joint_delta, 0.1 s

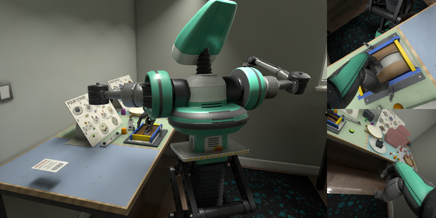R joints 87 89 -64 100 111 -72 -29, 473 -389 243, 0 1 -100, 77 64 1, 27, tips 16 18 124, 15 76 125, 6 44 74, -10 40 66, -22 39 60. L joints 89 54 -92 109 95 -87 -59, 409 222 55, 5 49 -87, 42 78 46, 28, tips 15 -18 124, 15 -78 126, 7 -43 74, -10 -41 66, -21 -39 60. Torso joints 242. Base. Camera -813 402 546, 93 -23 -29, -24 -97 0

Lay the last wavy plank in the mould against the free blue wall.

Rt500500500i500499500m500500500r500500500l501501499 L499503500499500498494504t500500500i500492500m500500500l500500500 B500500500
